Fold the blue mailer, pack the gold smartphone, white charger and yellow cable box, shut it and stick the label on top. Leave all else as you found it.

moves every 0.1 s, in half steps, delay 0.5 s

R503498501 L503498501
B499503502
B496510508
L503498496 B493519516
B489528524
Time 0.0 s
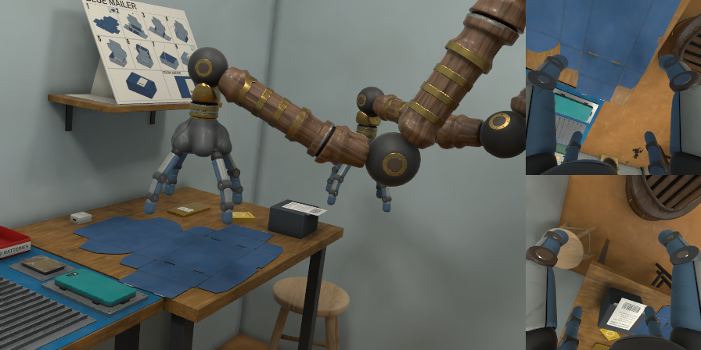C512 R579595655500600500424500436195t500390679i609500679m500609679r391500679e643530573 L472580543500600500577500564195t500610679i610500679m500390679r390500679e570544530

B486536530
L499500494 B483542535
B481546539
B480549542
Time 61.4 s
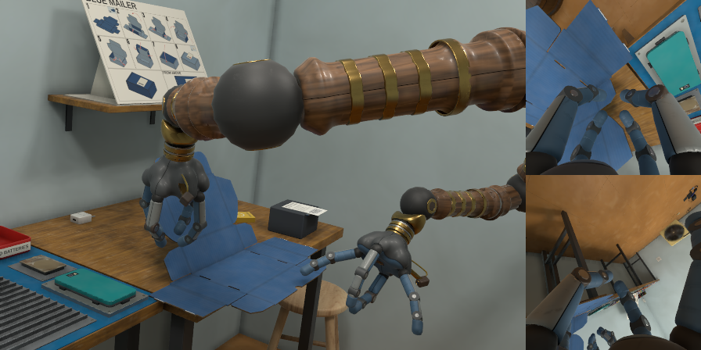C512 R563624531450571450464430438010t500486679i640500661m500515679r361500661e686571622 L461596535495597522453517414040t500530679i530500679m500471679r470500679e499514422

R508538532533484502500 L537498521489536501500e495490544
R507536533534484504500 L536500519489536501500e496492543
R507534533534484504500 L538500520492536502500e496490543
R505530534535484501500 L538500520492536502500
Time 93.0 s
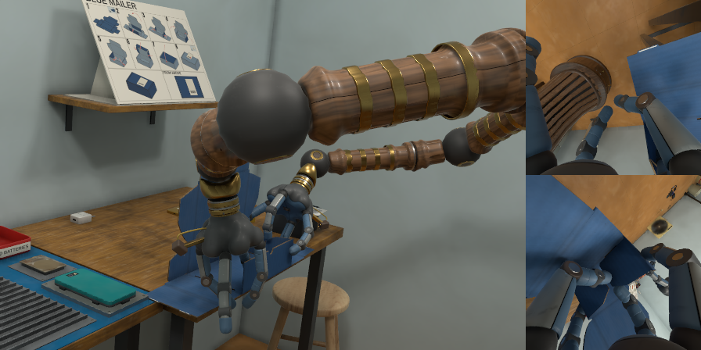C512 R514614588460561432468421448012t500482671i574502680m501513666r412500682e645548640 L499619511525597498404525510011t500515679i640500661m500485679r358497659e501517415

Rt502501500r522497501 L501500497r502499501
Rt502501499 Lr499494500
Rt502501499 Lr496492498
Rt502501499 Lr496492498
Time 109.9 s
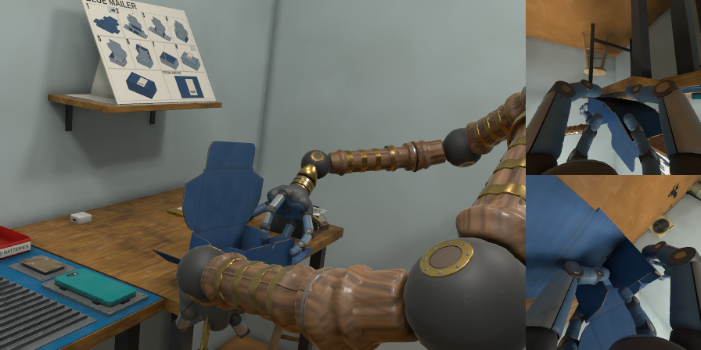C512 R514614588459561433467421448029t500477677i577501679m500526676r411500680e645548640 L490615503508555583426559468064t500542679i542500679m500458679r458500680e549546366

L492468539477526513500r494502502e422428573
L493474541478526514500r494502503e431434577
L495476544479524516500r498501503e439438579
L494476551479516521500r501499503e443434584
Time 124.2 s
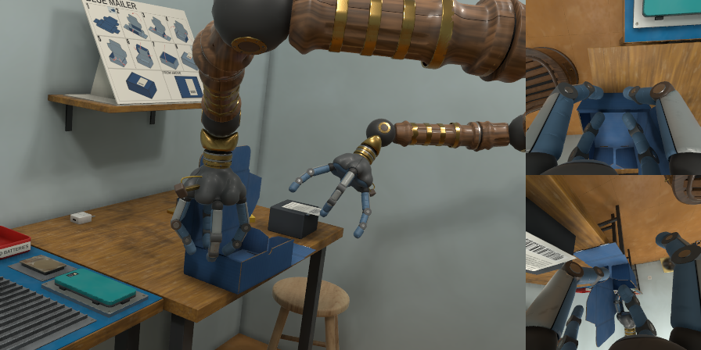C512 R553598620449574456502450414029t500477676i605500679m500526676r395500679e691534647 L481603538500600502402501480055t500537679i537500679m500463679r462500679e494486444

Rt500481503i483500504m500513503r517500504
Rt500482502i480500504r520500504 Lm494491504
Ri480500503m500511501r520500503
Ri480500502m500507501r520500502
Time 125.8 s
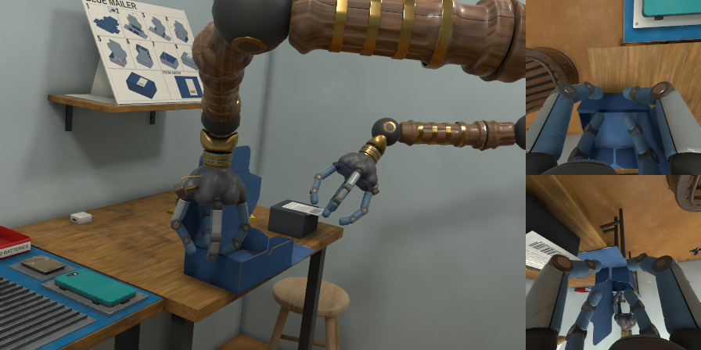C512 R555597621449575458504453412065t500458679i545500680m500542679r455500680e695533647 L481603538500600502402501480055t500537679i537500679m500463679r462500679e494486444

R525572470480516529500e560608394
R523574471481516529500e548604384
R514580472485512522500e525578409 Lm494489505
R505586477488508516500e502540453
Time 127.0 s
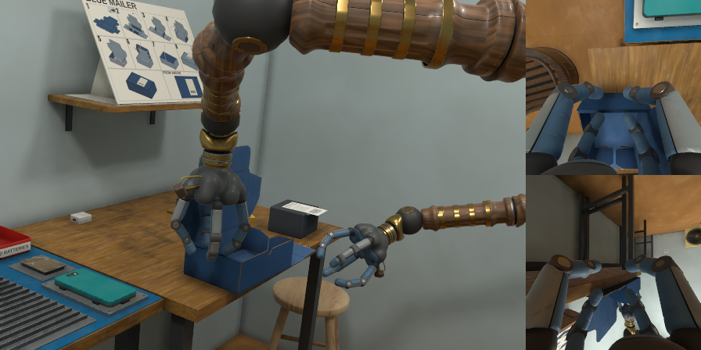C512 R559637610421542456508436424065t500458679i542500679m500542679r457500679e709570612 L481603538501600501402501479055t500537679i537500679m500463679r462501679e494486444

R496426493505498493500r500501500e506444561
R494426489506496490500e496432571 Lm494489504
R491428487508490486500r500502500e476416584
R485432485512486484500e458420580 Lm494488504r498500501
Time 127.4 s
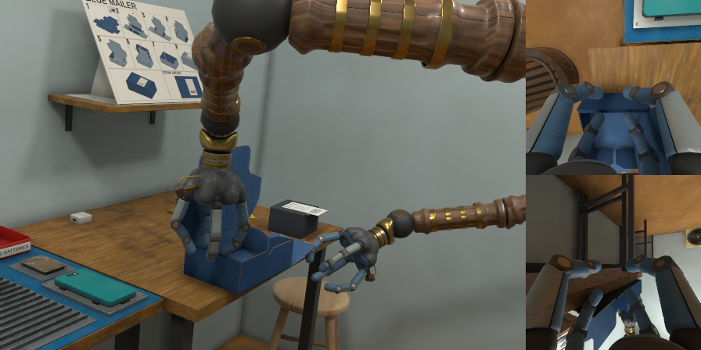C512 R552636605421542456508436424065t500458679i542500679m500542679r458500679e704572613 L481603538501600502402501480055t500537679i537500679m500462679r462501679e494486444

R479442487513480482500r498502500e439428572 Lm493488504
R474450489514476481500 Lr497499501
R470454491515472482500r496501500 Lm492487504
R467458491515470482500r496500501 Lr497499501
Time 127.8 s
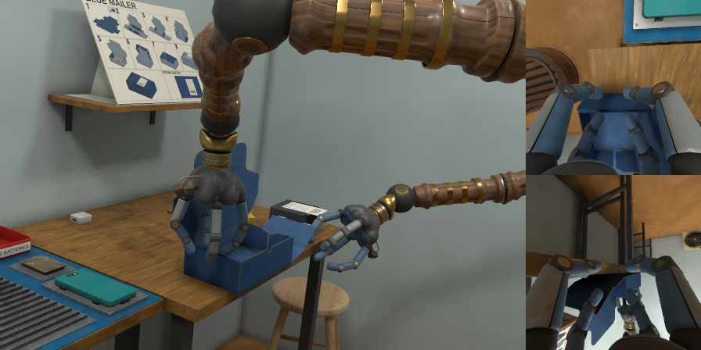C512 R551620604425550456505438421065t500458679i542500679m500542679r458500679e705559626 L481603538500600501402501479055t500537679i537500679m501463679r463502679e494486444

R465462490518472483500r496499501
R460466490522472486500r498498501 Lr498500501
R457470489523472487500r500498501e387430528
R457474487525474486500r502499501 Lm493490504
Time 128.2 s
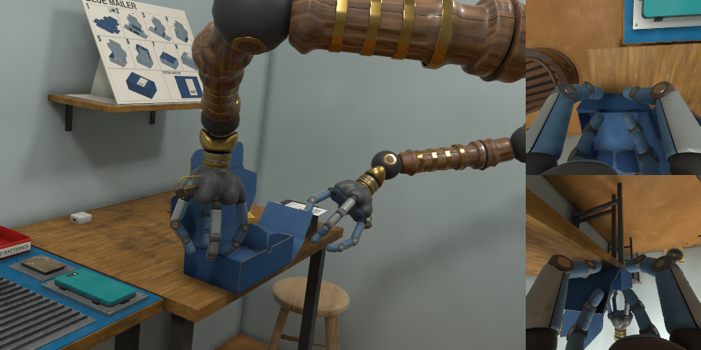C512 R547609601441564451510446416065t500458679i542500679m500542679r458501679e692541643 L481603538500600501402501479055t500537679i537500679m501462679r463501679e494486444

R450478484528482489500r503501500 Lm493490505
R445482480529490491500r504502499
R441484476533498493500r503504498
R439486472534504495500r500504498e386434483 Lm494490504
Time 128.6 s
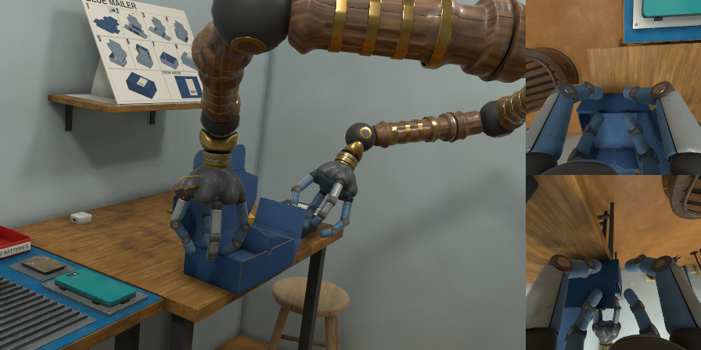C512 R540601600460577451523456413065t500458679i542500679m500542679r456499679e671527653 L481603538500600501402501479057t500537679i537500679m500461679r462500679e494486444

R444494465534512495500r497503499e384444472
R451504461531516494500r493500501e386458463 Lm494491504r499500501
R460520460527512492500m498501500r497498501
R467536466524508489500m494504501r499497501 Lm495491504r500501501
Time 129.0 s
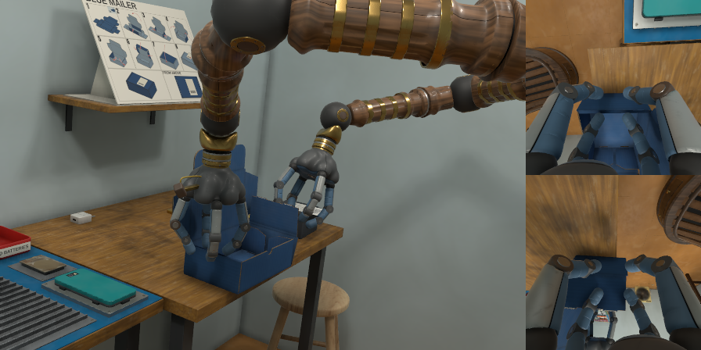C512 R529597597472589464530473409065t500458679i542500679m500542679r460500679e647512656 L481603538501600501402501479056t500537679i537500679m499461679r462500679e494486444

R478550476521504484500m492507502
R485554485517500481500m491510503
R493546495514500483500m494511503 Lm495492504
R501532502508500486500m500508503
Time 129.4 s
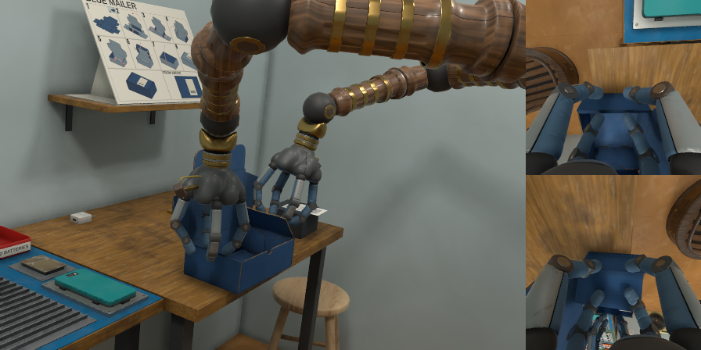C512 R517597590475596489522494403063t500458679i542500679m503540678r457502678e623499651 L481603538501600501402501479056t500537679i537500679m499461679r461500679e494486444

R504514503505500493500m508502501
Rm514495500
R502502504m513488497 Lr500501500
R502502504m513483494
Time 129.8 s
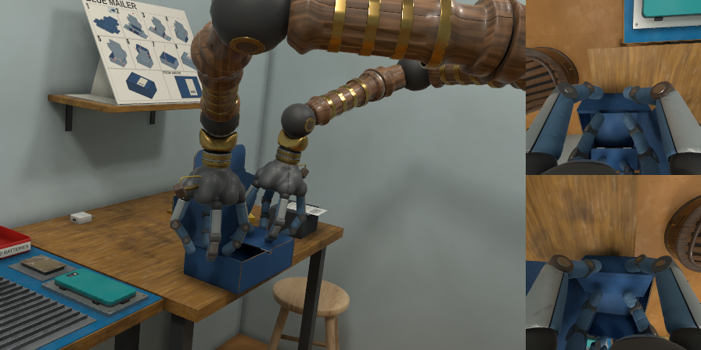C512 R513607586487599503521505402068t500458679i542500679m494545679r457500679e604499640 L481603538501600502402501479057t500537679i537500679m499461679r462500679e494486444

Rm510482493 Lm496493504r501501500
Rm505485494
Rm497491496
Rm490499500
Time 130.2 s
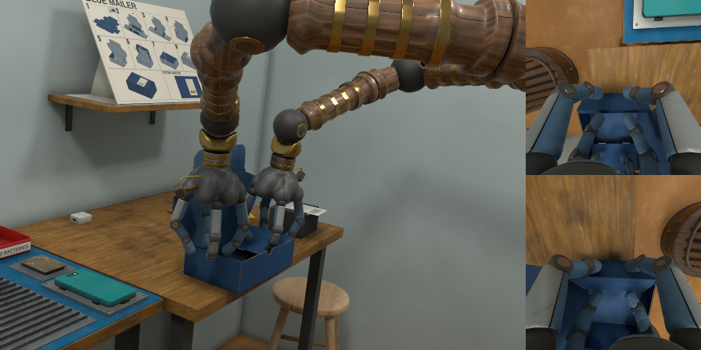C512 R513610586491599506521507402071t500458679i542500679m500548681r457500679e599501637 L481603538501600502402501479056t500537679i537500679m499461679r462500679e494486444

Rm487508503
Rm487516505
Rm490519504 Lr501500500
Rm498519504
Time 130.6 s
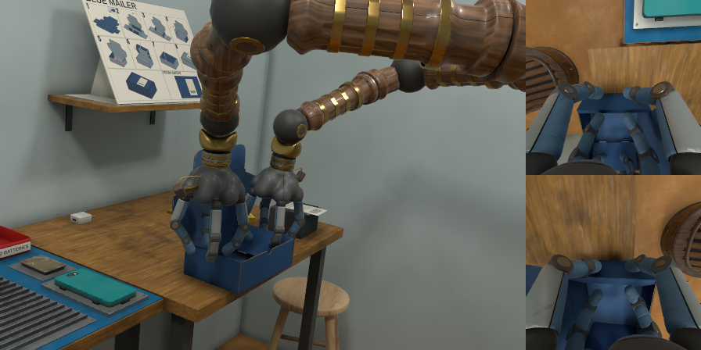C512 R513610586491599506521507402057t500458679i542500679m508534676r457500679e599501637 L481603538501600502402501479056t500537679i537500679m500462679r462500679e494486444

Rm510513503
Rt500503500i497500500m511491499r502500500
R500504500498500501500t500505500i495500500m507487497r504500500
R499506503496500502500t500505500i495500500m503487497r504500500e504502503
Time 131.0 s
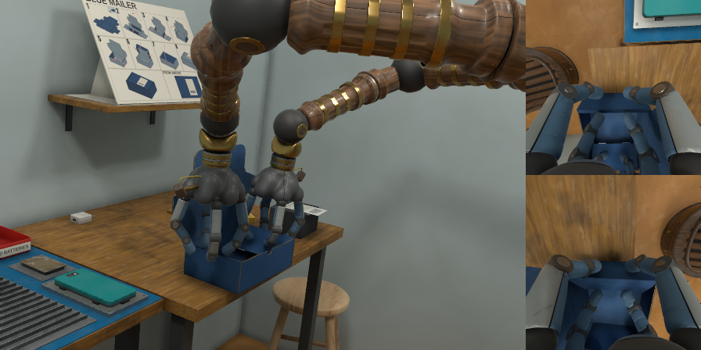C512 R513610587491599506521507402066t500458679i542500679m492543679r457500679e599501637 L481603538501600502402501479056t500537679i537500679m500462679r462501679e494486444

R498510508495500503500t500505500i495500500m501491498r504500500 Lm496493503r501499500
R495512512493500504500t500499500i500501500m501493499r504500500
R494516510494500506500r504500500
R496516509496498505500i502500500m501494500r499500500
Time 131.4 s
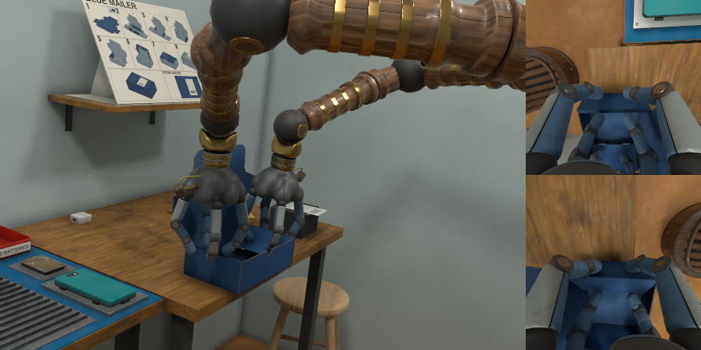C512 R513610587491599506521507402074t500459679i541500679m498553681r458500679e599501637 L481603538501600502402501479056t500537679i537500679m500462679r462500679e494486444

R499512507496498502500t500507498i491500497m501492498r507499498
R502508508496500502500m501493498
R504506507m501494497
R506506506r504499498
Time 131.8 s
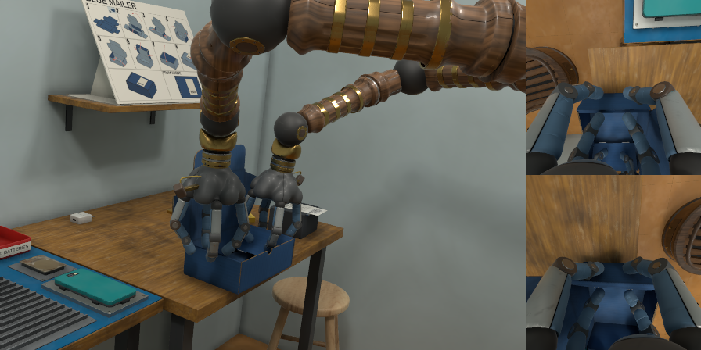C512 R512612588489599501520503402061t500463679i537500679m499543679r463501679e602502638 L481603538501600502402501479056t500537679i537500679m500462679r462500679e494486444

R505504504
R505504504t500501499i498500499m501497499r505499498
Rt500502499i497500499m501496499r506499498
R504502503500500500500t500504499i495500498m501494498r508499497 Lm496494504
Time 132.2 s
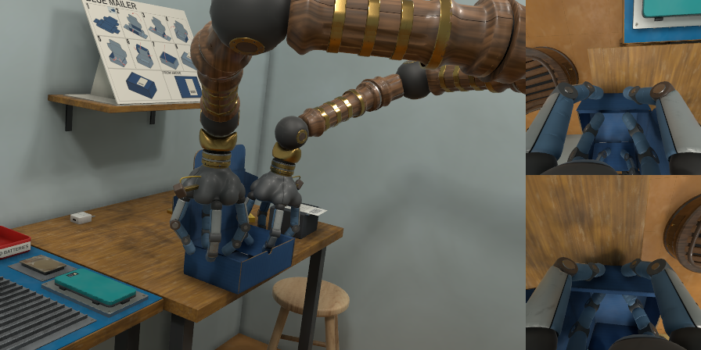C512 R512615590487599498521501402050t500467677i531500677m499537678r466501678e604505640 L481603538501600502402501479056t500537679i537500679m500462679r462500679e494486444

R503502501498500501500t500504499i494500498m500493498r509499497 Lr501499500
R501500502t500504499i494500498m500493497r510499496
R502500504498500501500t500504499i494500498m500492497r511499496
R504500503498500501500t500505499i494500498m501492497r511499496
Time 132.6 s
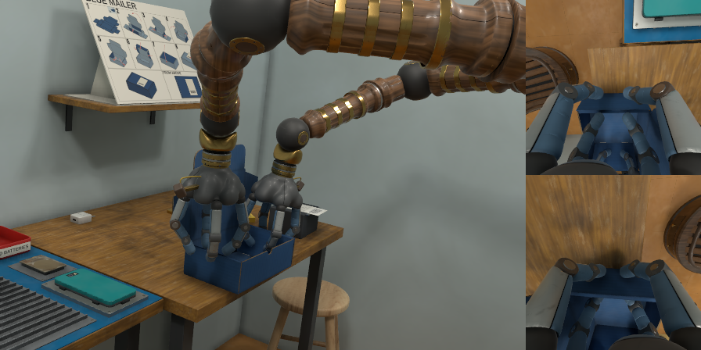C512 R512616591486599498521501402047t500469677i528500676m499536677r467501677e605506640 L481603538501600502402501479056t500537679i537500679m500462679r462500679e494486444

R504500503498500501500t500504499i494500498m501491497r512499495
R504500503496500502500t500504498i493500497m502490496r513499494 Lm496494503
R505500504489502506500i492501496m502490496r513498494
R506500506485502510500t500504498i492501496m502489495r513497494
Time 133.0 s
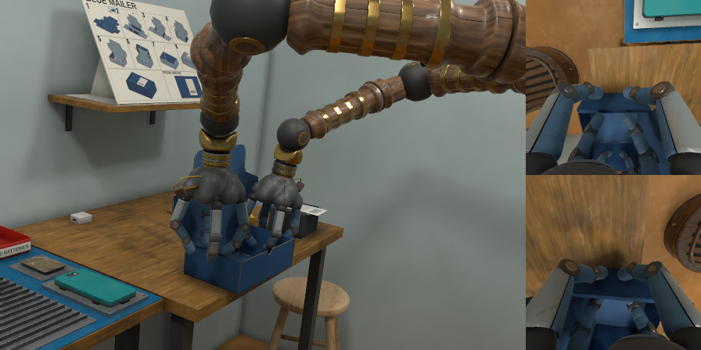C512 R512616591486599497521500402038t500474675i523500674m499531675r471501676e606506641 L481603538501600502402501479056t500537679i537500679m500462679r462500679e494486444

R506500506482500512500i491502495r513497493
R504498507480500513500i490502495m503488495r515496493e549528519
R504498507480500513500t500503498i489503494m503488494r516496492e551528518
R504498507478500514500t500504498i488504493m504487493r517495491 Lm496495503
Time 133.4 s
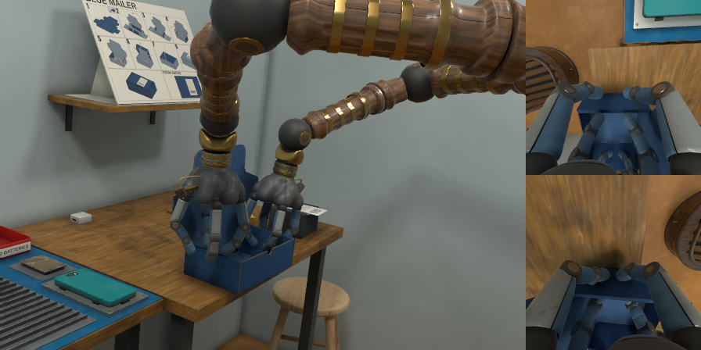C512 R512616590484598494522497402031t500478674i521499674m498528675r474502676e608507642 L481603538501600502402501479056t500537679i537500679m500462679r462500679e494486444

R504498507480502513500i487505493m504486493r518494490
R501496506482502512500t500504498i486507492m505485492r519494489
R503496505t500504498m506484491r521493488
Ri485509492m506482490r522492487
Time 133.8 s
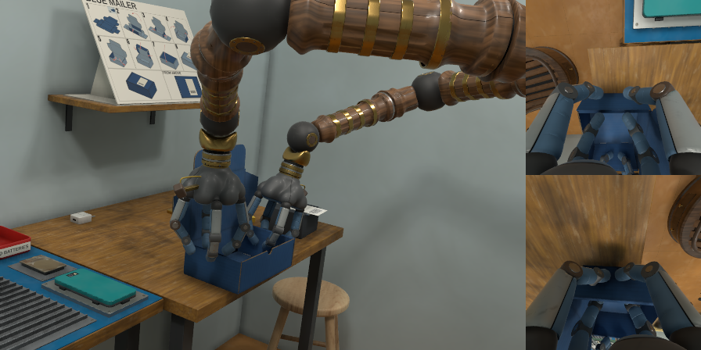C512 R512616591475595480522486404028t500479673i520497673m497527675r474503676e618512646 L481603538501600502402501479056t500537679i537500679m500462679r462500679e494486444

R500496500505500497500t500505497i484510491m506481489r523491486
R499496498515500490500t500506497m506480488r524491485
R498496496524500485500i483511490m507480488r525491485
R498496496529500482500t500507496i482511488m507479487r525491484e423448476
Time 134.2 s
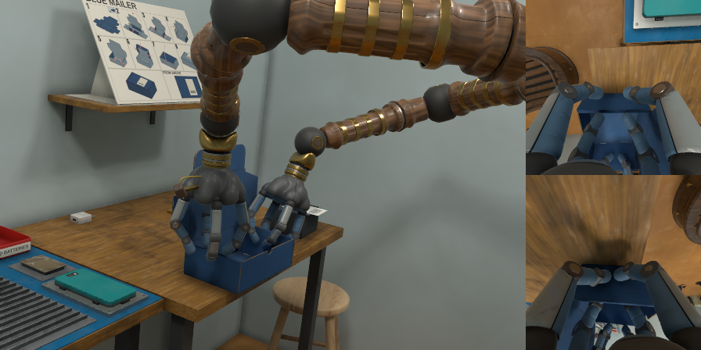C512 R513616591468589468524475406026t500481673i519496672m496527675r474505676e628520648 L481603538501600502402501479056t500537679i537500679m500462679r462500679e494486444

R498498496531502481500t500508495i481512487
R498500496531502481500t500509495i480512487r525491485
R498500496532500480500t500512493i479504487m503479488r525497485 Lm497495503
R496502497532500480500t500513492i479504486m503478487r526497484
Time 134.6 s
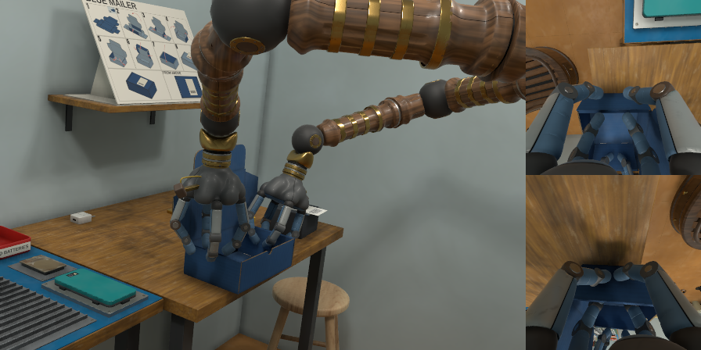C512 R513616591473593475523481404025t500481673i519496673m497526674r475504675e624517648 L481603538501600502402501479056t500537679i537500679m500462679r462500679e494486444

R497504499527500483500t500514490i479504485m505478487r526495483e430474452
R499502498521500488500t500515490i479505485r523492485
R501500497512500493500i480505486m506485492r518493489
Rt500514492i480504487m503483490r521496487
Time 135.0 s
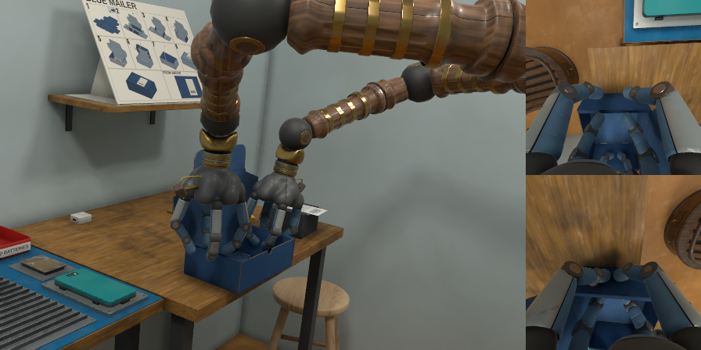C512 R512615590486599497521500402026t500479674i518496673m496524673r476504674e608507642 L481603538501600502402501479056t500537679i537500679m499462679r462500679e494486444

Rm503482489r522496486
Rt500515492i479505486m503481488r523496485
Rt500516490i478505484m503480486r524496483 Lm498496504
Ri477505483m503479485r525497481 L503516496
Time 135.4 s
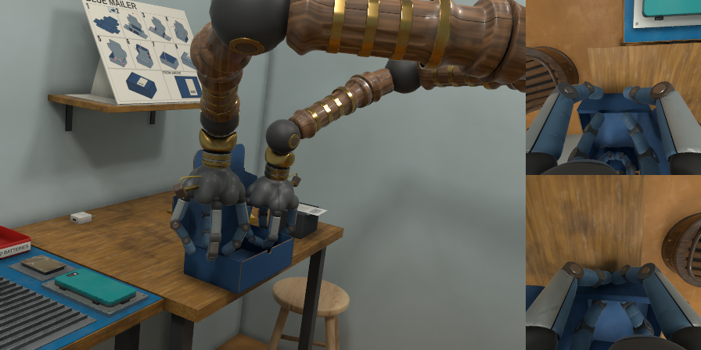C512 R512616591496599513521514403012t500483671i512495669m497515668r486504669e595502633 L481603538501600502402501479056t500537679i537500679m500462679r463500679e494486444

Rt500517489i476505483m503478484r526496480 L502512495
L500506496
R498500496 L499500498r499501500
R496500497m503477483 L496500502m500495502
R494498501t500516489r527497479 L495498503m500496501
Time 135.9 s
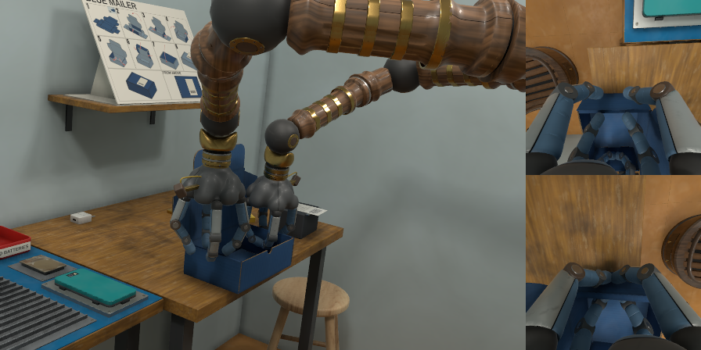C512 R512616591497599514521514403011t500484673i512495670m497514669r486504670e594501632 L481603538501600502402501479056t500537679i537500679m500462679r463500679e494486444

R490498503 L492500507
R489500506 L489500509m499499499
R488500507 L487500509m499501499
R486498508t500514491i479505485m502479484r525496481 L487500509m499502498
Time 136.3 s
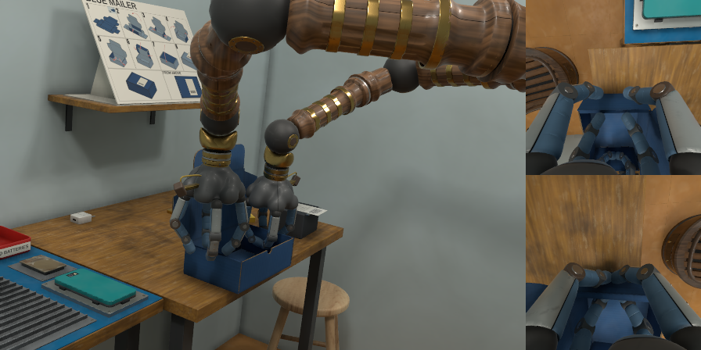C512 R512616591497599514521514403011t500484673i512495671m497514669r486504670e594501632 L480603538500600501402501479057t500537679i537500679m498461681r463499679e494486444

R489498509t500508495i486505491m501485490r518496487 L489500509m501503498e501504518
R490500508t500507496i488506493m501487491r517496488 L489502506m501503498
R492500507m502490494 L494506506m501502499
R496500505t500510494i484506490m502486491r521495485 L497512504
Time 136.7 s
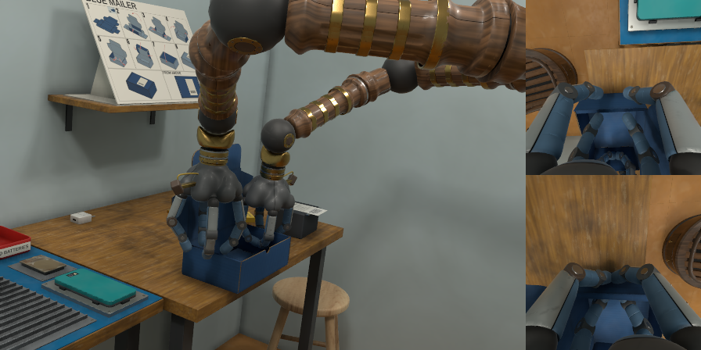C512 R510616592497599514521514403011t500484673i512495671m497514669r487504670e593502632 L478602539500600501402500479060t500537679i537500679m499458681r462500679e494486445

Rt500513492i480506486m502482488r524495481 L498516501
Rt500515489i476506482m502478484r528495477 L499518498
Rt500513491i479506485m502481487r526495480 Lm499500502
Rt500507495i486506491m502488492r520495485 Lm498499503
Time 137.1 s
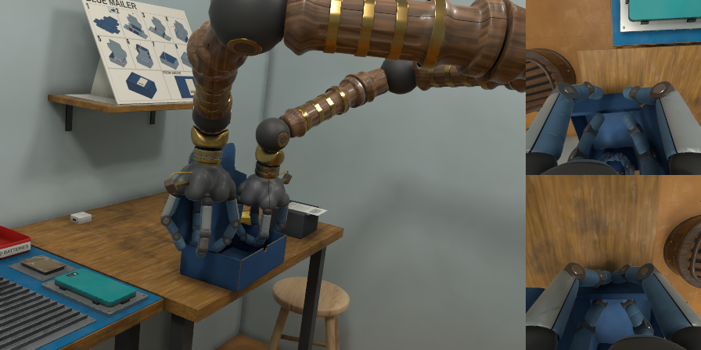C512 R507616594497599514522514403011t500484673i512495671m498514669r487505670e592502631 L475603541499600501402499479057t500537679i537500679m499461679r462500679e494486448

R501500502t500510493i483506488m502484489r523495482
Rt500513491i479506485m502480486r527495478 Lm497499504
Rt500511493i482504488m502483489r522496483
Rt500504498i494502497m501494497r508499495
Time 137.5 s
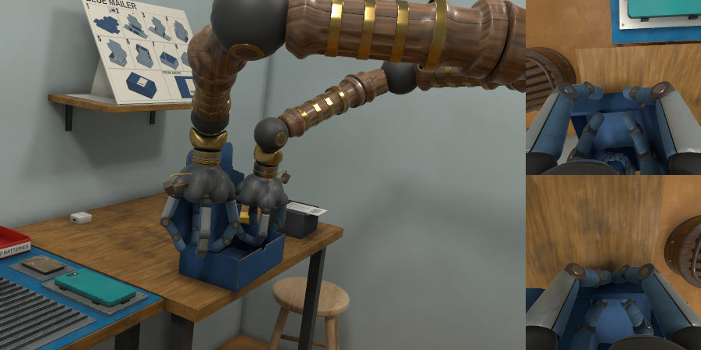C512 R506616594497599514522514403010t500484673i512495671m498515669r487505670e592502630 L475604542500600501402500479055t500537679i537500679m501463677r462500679e494488448

Rt500499500i501500500m500501500r499500500 Lt500501499m496498504
Rt500498500 Lm496497504
R500500500t500498500i502500500m500502500r498500500
Rt500498500i502500500m500502500r498500500 Lm495496504
Rt500493501i510501502m500507502r492499502 Lt500501500i499500500m496498502r501500500
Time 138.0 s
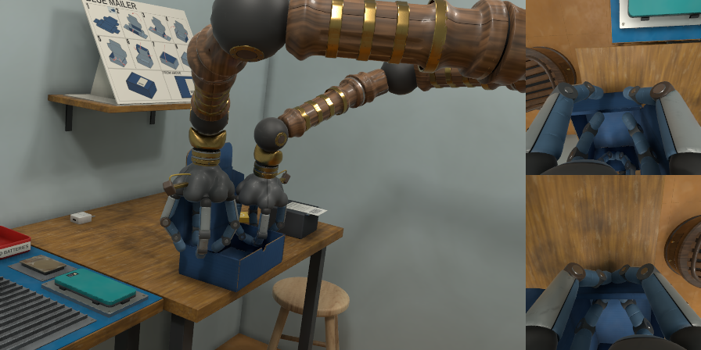C512 R506616594497599514522514403011t500484673i512495671m498515669r487505670e592503630 L475604542501600501402501479054t500537679i537500679m502464678r462500679e494488448

Rt500488503i518504505m501513505r484496505 Lt500497499i495500498m498504499r506500498
Rt500487505i517504506m502514507r483495507 Lt500494498i490500496m498508497r510500496
Rt500490504i512504505m502511506 Lt500492497i488500495m498512496r512500495
Ri506502503m501507504 Lm498510497
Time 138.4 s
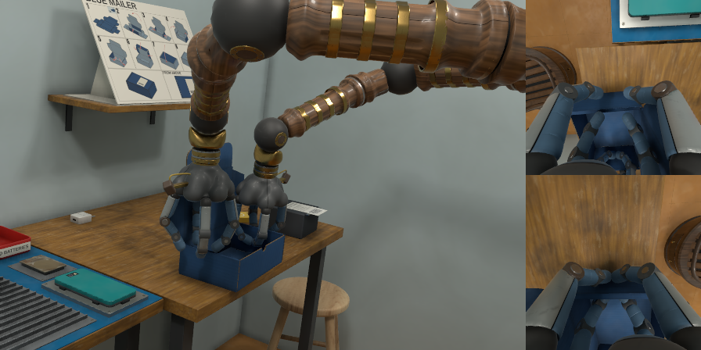C512 R506616594497599514522515403015t500482673i514495671m498517670r485505671e591503630 L475603542501600501402502479055t500538678i537500679m502464678r462500679e494489448

Rt500497501i504501501r497499501 Lt500498500i497500499m498504500r504500499
R502500499t500498501m500503501 Lt500502501i503500502m498498503r499500501
Lt500504502i505500503m498494504r496500502
Lt500504502i506500503m499493505r495500503
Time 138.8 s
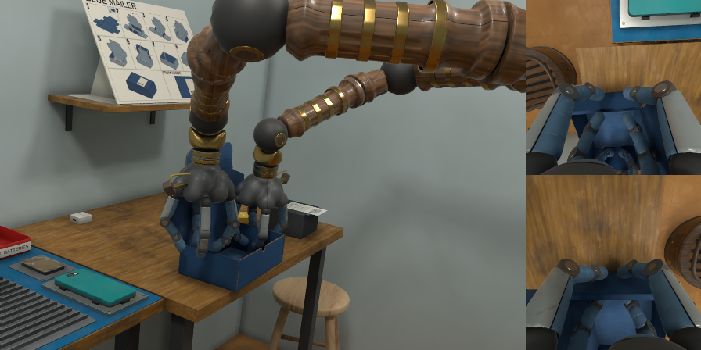C512 R506616594497599514522515403038t500471676i529498676m499528675r471502675e591503630 L475604542501600501402501479050t500536677i533500677m502466677r467500677e494489448

R502496499500498500500i500500501 Li505500502m499492505r494500503
R502486499497496499500 Lt500502501i504500502m500491505
R504456498490494499500 Lt500503501i507500502m500484506r489501504
R506428499486490499500e525468525 Lm500482507r488501504
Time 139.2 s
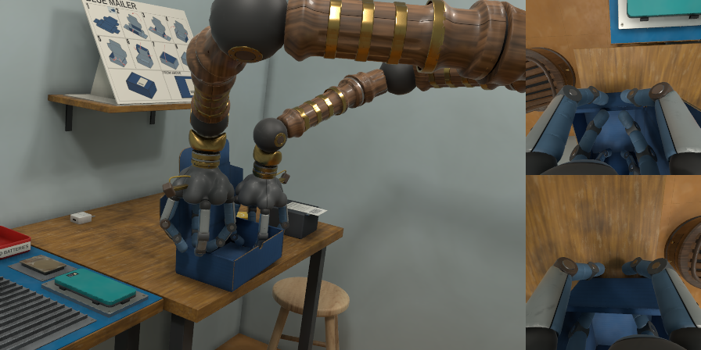C512 R506616594497599514522515403050t500465679i535499678m500534678r465500678e591503630 L475605542500600501402500479035t500532676i526500674m501476673r473500674e494489449

R508424502484490500500e525468525 Lm501480507r487502504
R512438509486492499500e527478524 Lm502480507r494501502
R512468518492496498500 Lm503479508r501500500
R511494524496498497500 Lm503477508
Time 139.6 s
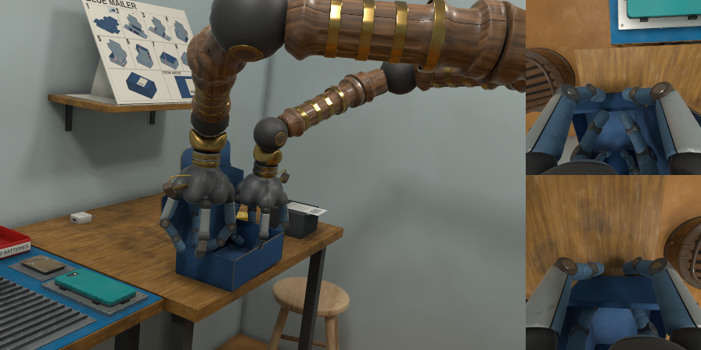C512 R506615594497599514523514404052t500464679i536499679m500536679r465500678e592502630 L474604542499600501402500479041t500535678i532500677m500475674r471499676e494488448

R508514518 Lm504475509
R505524509499500498500 Lm504474509r502500499
R504528503 Lm504472509
R502528499 Lm504472509
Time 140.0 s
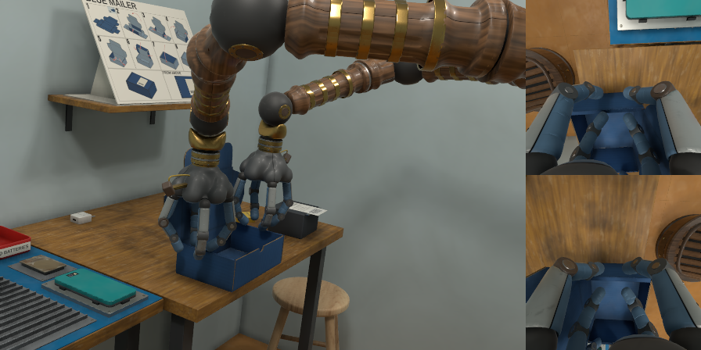C512 R508600595497600503530504405052t500464679i536499679m500536679r465500678e598495637 L474604542499600501402500479047t500538679i538500679m498471674r459500680e494488448

R503536501r499500501 Lm504474508
R504544503e490522490 Lm504481506
R506546506m498504504r497502503 Lm499511497
R507548508r495504504 Lm498519495
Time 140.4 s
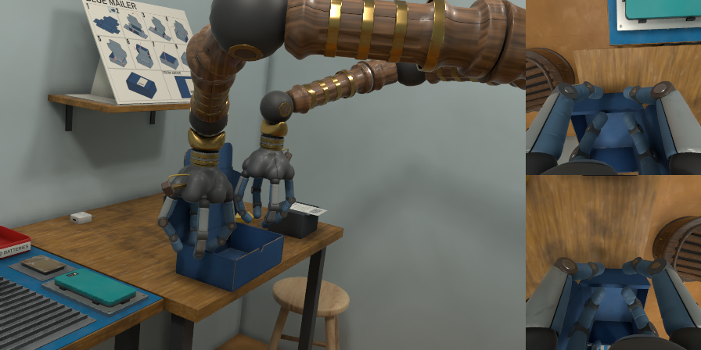C512 R509602599499600501531501405052t500464679i536499679m500536679r465500678e600497638 L474604542499600501402500479050t500538679i538500679m499468675r462500679e494488448

R507546508m496506507r494504505 Lm498517495
R508542507m495507508r493505506 Lm499512497
R508528507m494508508r492506506 Lm500510497
R508510507m494509508r491506506 L501498497498498501500m501510497
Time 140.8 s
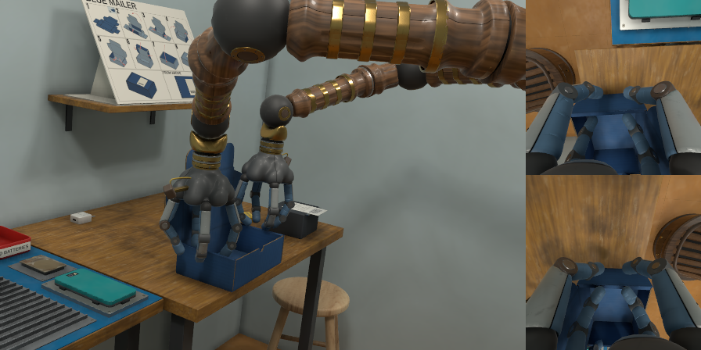C512 R508604597497600499531500405049t500464679i536499679m503533675r467497676e601499638 L475605541499600501402500479076t500538679i538500679m503442684r462500679e494489449

R507486505m495509507r492506505 L509488488498492501500m501510497
R511458503m497508505r493504503e496466500 L518476479500488500500
R531440506m500504502r499500500e518454515 L520454475500488500500m502506498
R558436514m503497497r504497498e541456528 L518438470500490500500m501499500e502458474
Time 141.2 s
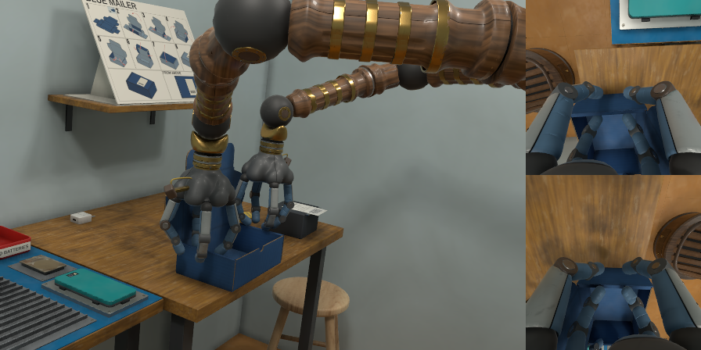C512 R508604598497600498531499405048t500464679i536499679m503532675r468497676e601499638 L475606541499600501402499479062t500538679i538500679m499456680r462500679e494489449

R582452525501500497500m503495496r505497497e560466538 L509444450m500496501e503462455
R594466535e572474540 L496460427e505472438
R597476535m501498498e580480538 L487478409m500497501e508482423
R594476533e581478535 L483486400e512484418
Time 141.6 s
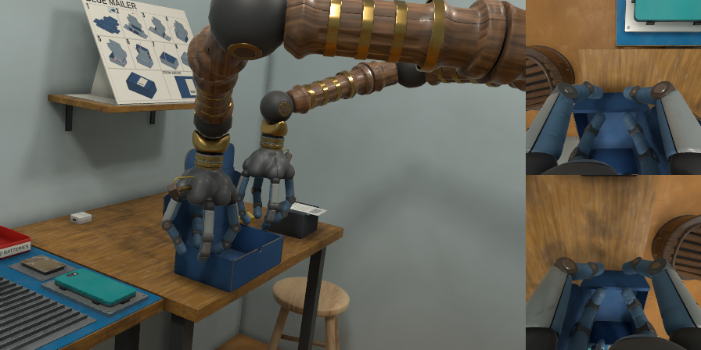C512 R509600599499600499530500405057t500464679i536499679m497541683r459504682e602496639 L476604540499600500404499474053t500538679i538500679m499466678r462500679e494487446

R575480525498500496500r500499500e564484524 L485488394e515486416
R553486517e542490514 L487488393499500498500e519486419
R527492508 L485488394e523486421
L485488394499500498500e526486424
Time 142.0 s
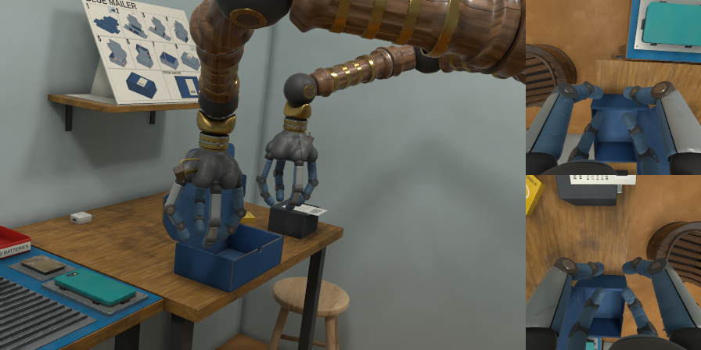C512 R525589604499600501531501405053t500464679i536499679m499537680r464501679e616486648 L478593528498600501405498469054t500538679i538500679m500464678r462500679e495477435

L487488393e530484426
L488486395e533490427
L487484398499500498500e535490431
L489486401e533492440
